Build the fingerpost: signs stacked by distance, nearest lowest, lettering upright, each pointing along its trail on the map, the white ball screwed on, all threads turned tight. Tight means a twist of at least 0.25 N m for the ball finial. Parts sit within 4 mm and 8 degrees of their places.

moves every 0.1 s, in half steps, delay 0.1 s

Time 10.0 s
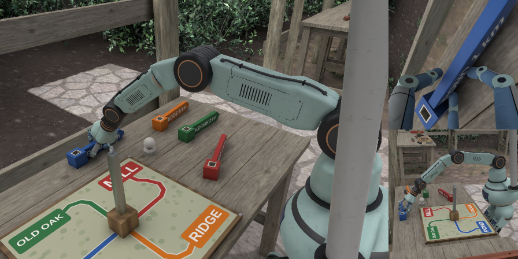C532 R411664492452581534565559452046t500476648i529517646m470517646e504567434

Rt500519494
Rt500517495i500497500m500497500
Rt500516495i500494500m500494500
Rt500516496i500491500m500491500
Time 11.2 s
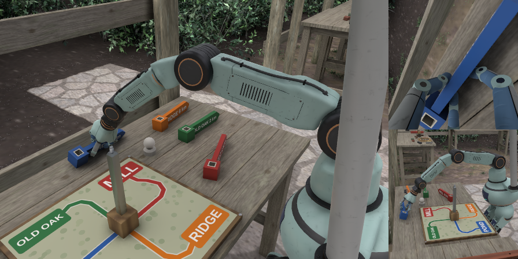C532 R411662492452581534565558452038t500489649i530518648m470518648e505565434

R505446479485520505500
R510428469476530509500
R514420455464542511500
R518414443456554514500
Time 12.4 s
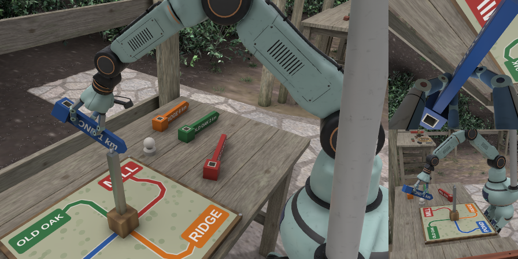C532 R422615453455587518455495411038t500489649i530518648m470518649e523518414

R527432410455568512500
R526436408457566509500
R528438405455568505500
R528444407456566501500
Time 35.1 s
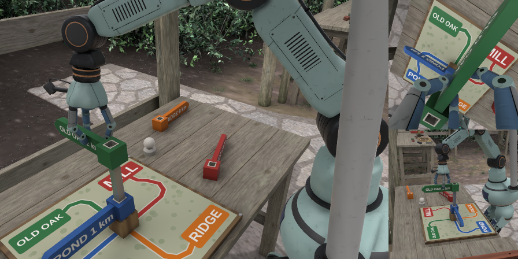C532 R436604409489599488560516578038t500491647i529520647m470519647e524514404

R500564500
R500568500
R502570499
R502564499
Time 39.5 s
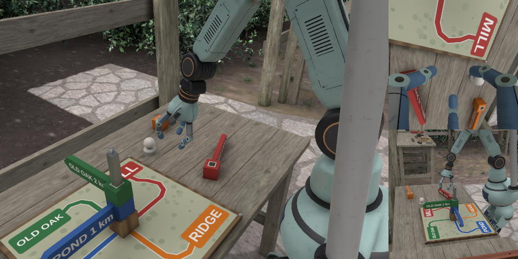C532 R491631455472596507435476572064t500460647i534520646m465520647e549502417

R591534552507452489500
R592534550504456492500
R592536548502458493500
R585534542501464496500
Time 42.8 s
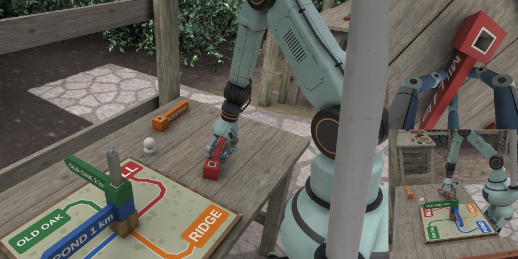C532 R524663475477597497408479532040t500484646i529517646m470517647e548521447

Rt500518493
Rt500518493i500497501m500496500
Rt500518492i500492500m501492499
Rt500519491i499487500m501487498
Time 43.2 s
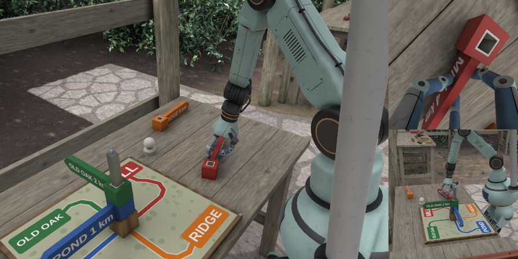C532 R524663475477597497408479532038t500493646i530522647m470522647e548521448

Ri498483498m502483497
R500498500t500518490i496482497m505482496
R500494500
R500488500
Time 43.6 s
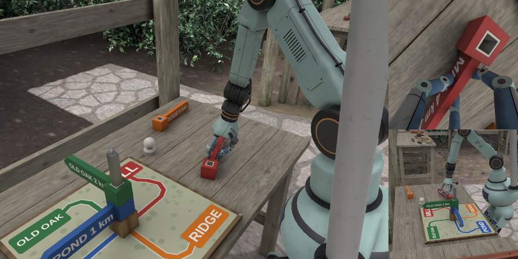C532 R524663475477597497408479532037t500493647i529521648m470520647e548520447

R495474498502500499500
R491460493504502499500
R484442485506502500500
R472426476509504501500
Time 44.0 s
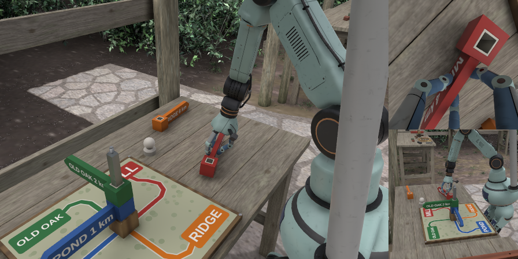C532 R522656474477597499408479533037t500492648i529520648m470520647e550514440

R462416465511506502500
R453412457514508503500
R446412451513510506500
R445412447511510507500
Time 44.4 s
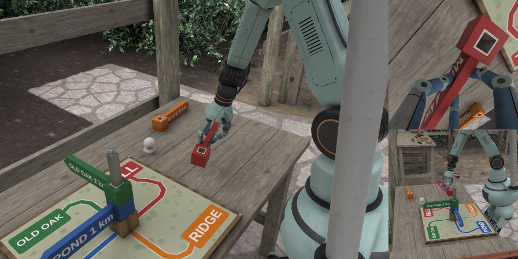C532 R513637466476597509410474535037t500492648i529520648m471520647e554501420

R444412446510510509500
R442414444508510510500
R439416443504510511500
R439420441500510513500
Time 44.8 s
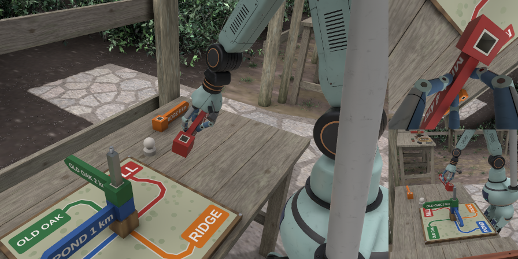C532 R501618454471594519415466539037t500491648i529520648m471520647e564493404

R438422439498510511500
R438426439493510511500
R435430438491510512500
R432434435489508510500
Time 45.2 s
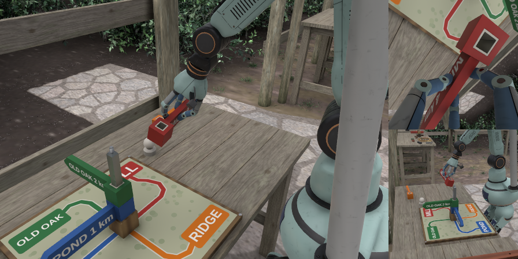C532 R487601441465592520421460547037t500491648i529520648m471520647e572491398

R431438431486508507500
R427442428484510504500
R428456430483508495500
R429470432483508487500
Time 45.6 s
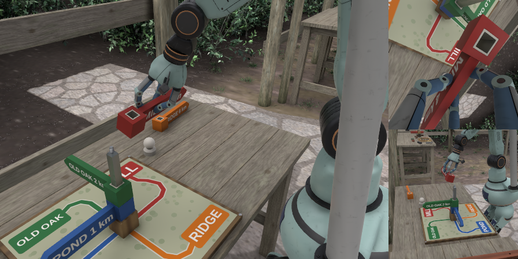C532 R472587426463592514426462556037t500491648i529520648m471520647e569492398

R438482439482506481500
R451494452486504478500
R467500467489502481500
R481502481493500486500
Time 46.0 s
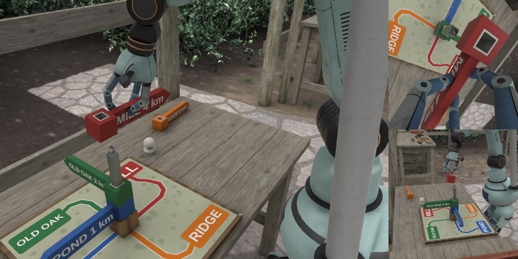C532 R460584414478597505424480562037t500491648i529520648m471519647e554496400

R492502490
R497500497499500498500
hold
hold
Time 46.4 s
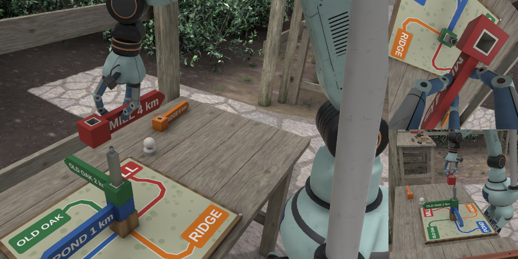C532 R458585412483599503424485563037t500491648i529520648m471520647e551497400

R506500500498500501500
R515502501497500499500
R525504499495498498500
R533506499494498496500
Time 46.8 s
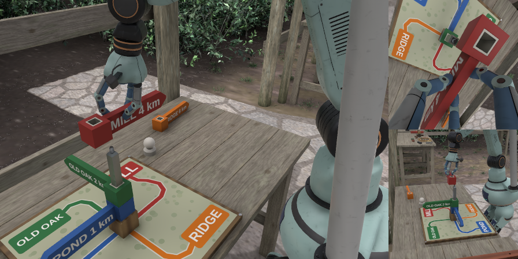C532 R460585412484599501423487563037t500491648i529520648m471520647e553496400

R530508500496500495500
R523514500497500497500
R512520498
R504524499
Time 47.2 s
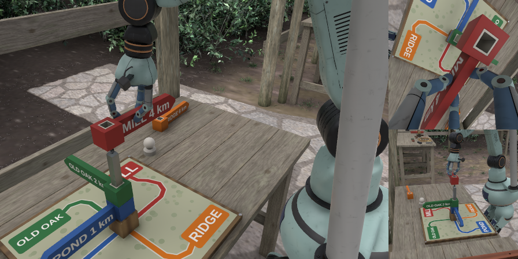C532 R466588411486599498423491563037t500491648i529520648m471519647e555495400

R500524500
R500524500
R500522500
R502520499
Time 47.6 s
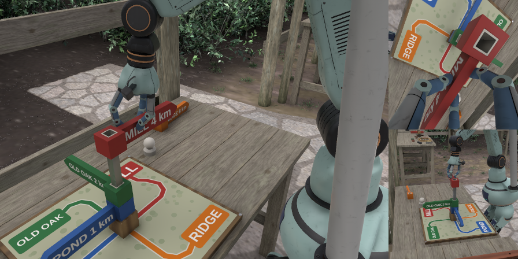C532 R466594411486599498423491563037t500491648i529520648m471520647e553496400

R500516500
R500510500
hold
hold
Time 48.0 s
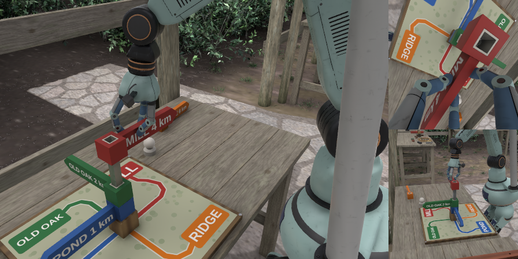C532 R466597411486599498423491563037t500491648i529520648m471519647e552497401

hold
R500506500
R500514500
R500530500
R502546499
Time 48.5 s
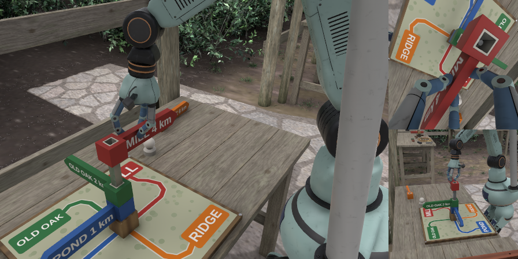C532 R466599411486599498423491563037t500491648i529520648m471519647e550497401

R502560499
R500566500
R500554500
R502540499
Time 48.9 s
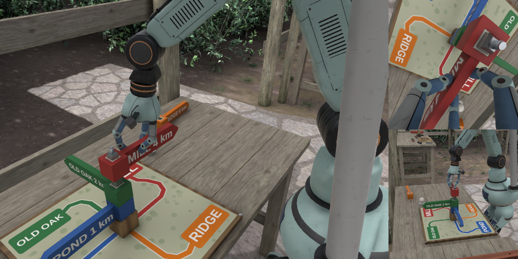C532 R466613411486599497423491563037t500491648i529520648m470519647e544500402

R502522499
R502510499
hold
R500500500
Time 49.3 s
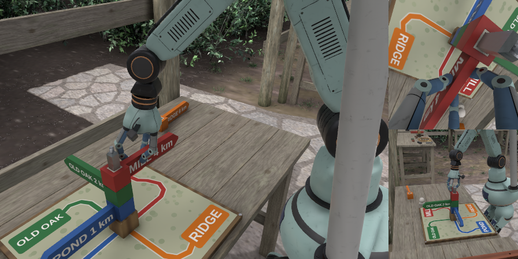C532 R466618411486599498423491563037t500491648i529520647m470519647e542501402

hold
hold
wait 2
Rt500493498i510506500m490506500
Rt500491498i512507500m488507500
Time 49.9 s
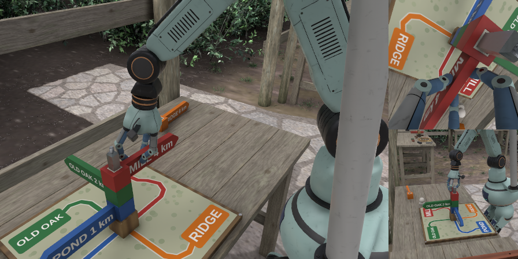C532 R466618411486599497423491563037t500491648i529520647m470519647e542501402

Rt500491498i513507500m487507500
Rt500491497i511506499m490506499
Rt500485501i501500500m498501500
Rt500482502i496496500m503497500
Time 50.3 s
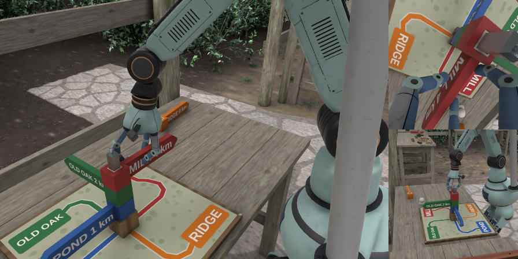C532 R466617411486599498423491563064t500480644i542527647m457526646e542501402

Rt500479502i491492499m506496500
Rt500485501i495495499m505496500
hold
Rt500497500i500498499
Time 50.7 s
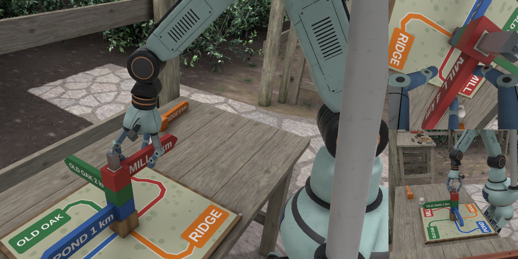C532 R466617411486599498423491563070t500458647i536522647m462523646e542501402

Ri501497500
hold
Rt500501500i500499500m500499500
R499496503t500506499i493496499m507495499
R495488504t500513497i484490496m516490496
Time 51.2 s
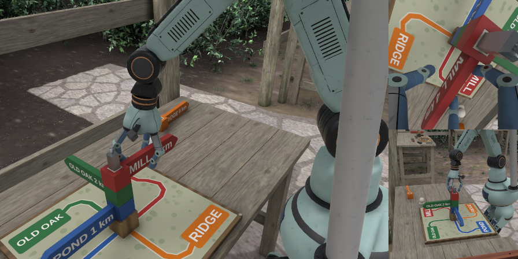C532 R466617411486599498423491563068t500458647i536521646m463521646e542501402

R495478504t500520495i475485492m525485492
R499470503t500498501i503501501m497501501
R498462513503500503500i511506503m489506503
R498456530505500507500m484509504
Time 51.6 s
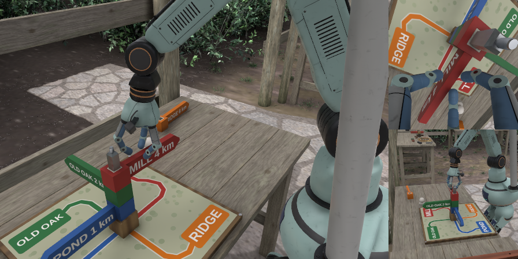C532 R465611413485599499423489562050t500465646i528516645m472516645e545500402

R497460552507500513500i507504501m493504501
R499470573511500517500
R499484592516500520500
R501496608520500520500
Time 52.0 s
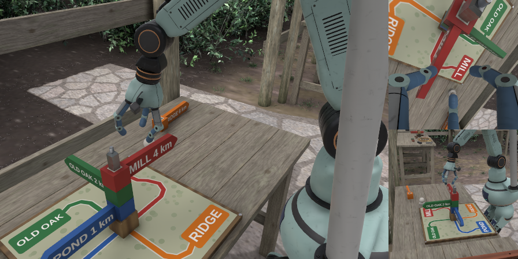C532 R465604429473596506425475561064t500460647i534520647m465520646e552497404

R504510613521500518500
R506520617522498515500
R508528618520498510500
R510532616518500504500
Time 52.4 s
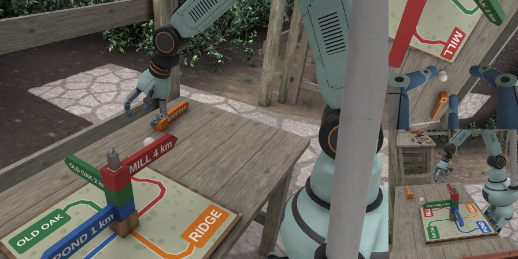C532 R466607454463591519427459555064t500460647i535520646m465520646e551499409

R510538616515500501500
R511538613515500499500
R511540613514500497500
R513542612511500496500
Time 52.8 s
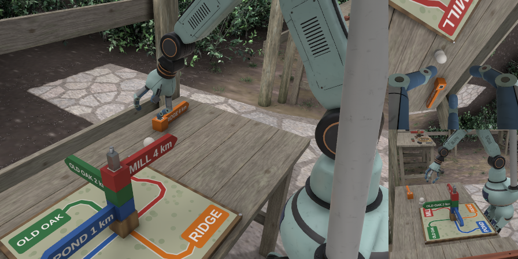C532 R468615479463589528427454550064t500460647i535520646m465520646e544505420

R514542616511500494500
R515542612509500495500
R514544610509500495500
R515546614507500495500
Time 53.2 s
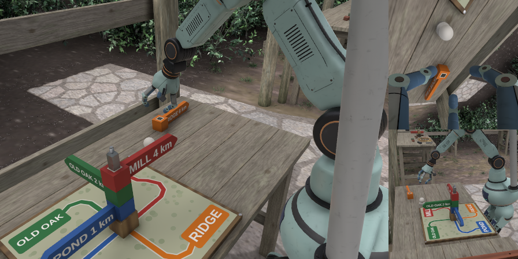C532 R471624505467588534425454547064t500460647i535520646m465520646e539515433

R515546614505500496500
R515546612502500499500
R515548607497498503500
R514548603493496505500
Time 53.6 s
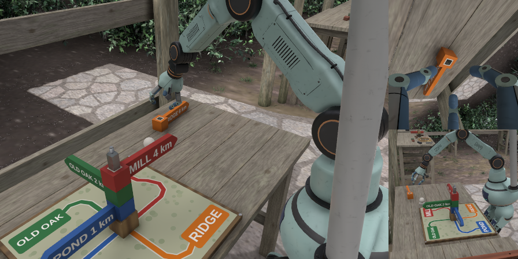C532 R475634529467588533424454546064t500460647i535520646m465520646e536531449

R511540590492496507500
R509534571491498510500
R505524549492498507500
R502516529495498504500
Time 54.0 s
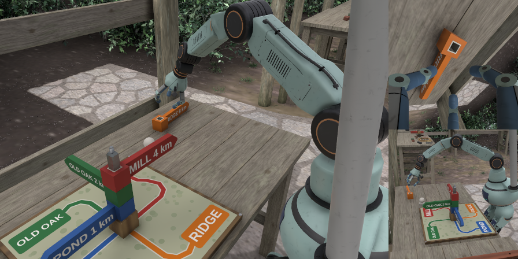C532 R477642545462589526425454548064t500460647i535520646m465520646e538546461

R500508513
R501502504501500502500
hold
hold
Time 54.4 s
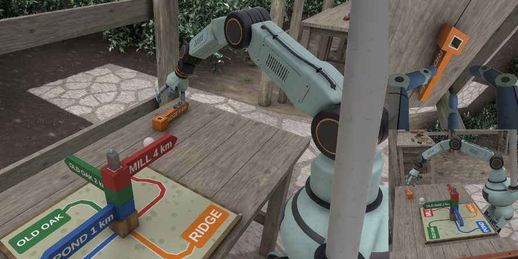C532 R477643547461588525426453548064t500460647i535520646m465520646e539549462

R499506504
R500512511
R501524521
R501534527
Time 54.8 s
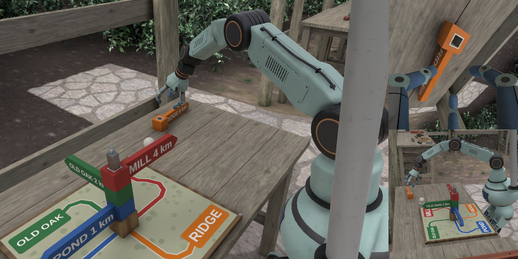C532 R477645549461588525425453548064t500460647i535520646m465520646e538553464

R501540525
R500546519
R501548510
R503544503
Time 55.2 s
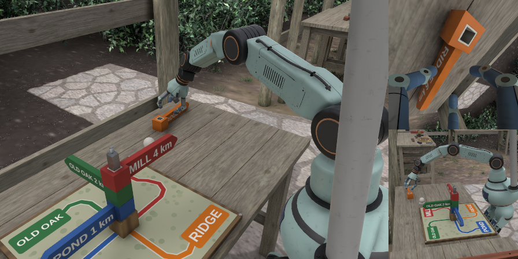C532 R478655553461588525425453548064t500460647i535520646m465520646e538564467

R504536499
R506530498
R504520499
R504512499
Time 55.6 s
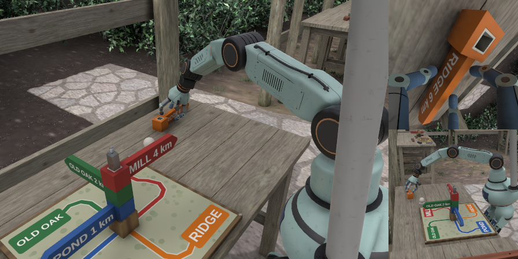C532 R479662553461588526426453548064t500460647i535520646m465520646e538567468

R501506497
hold
hold
hold
Rt500514501i495497500m505497500
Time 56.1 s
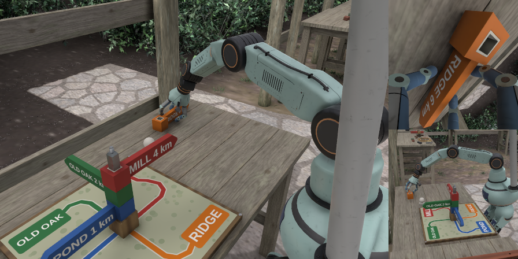C532 R479663553461588526426453548064t500460647i535520646m465520646e538567468

hold
Rt500515500
Rt500517498m505497500
Rt500517497m506496500
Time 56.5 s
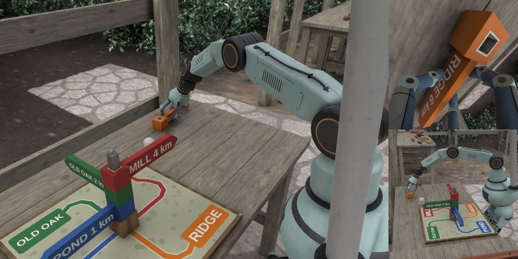C532 R479662553461588525426453547045t500478647i530517646m470517646e538567468

Rt500517496m506496501
Rt500518494i499499500
Rt500518494i499497500m502495500
Rt500518493i499494500m500494498
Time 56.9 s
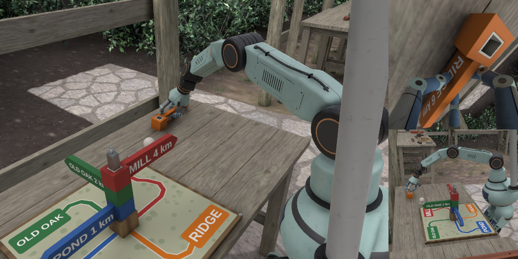C532 R479663553461588525426453548038t500489647i530521647m473519648e538567468

Rt500519492i498490499m496492497
Rt500519491i498486499m492491497
Ri497483497m491490496
hold
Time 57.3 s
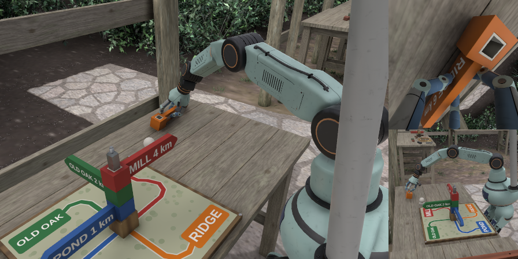C532 R479662553461588525426453548039t500491647i529521647m469520646e538567468

R500494500
R500488500i500495500m504496502
R501478496i501494499m506495503
R500464487500502500500i500492498
